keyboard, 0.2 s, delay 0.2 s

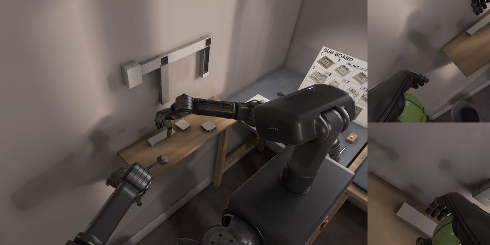R -76 823 843, -4 100 -4, -64 0 77, 50, tips 15 15 125, 21 79 126, 4 79 125, -13 80 121, -28 81 109. L -174 772 501, 0 100 0, 67 0 -74, 96, tips 15 12 123, 21 -106 124, 4 -106 125, -13 -107 122, -28 -104 102. Base. Camera 1769, 1 68 74, 100 -1 0

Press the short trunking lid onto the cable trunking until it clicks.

R> a3 f7 w2 x1
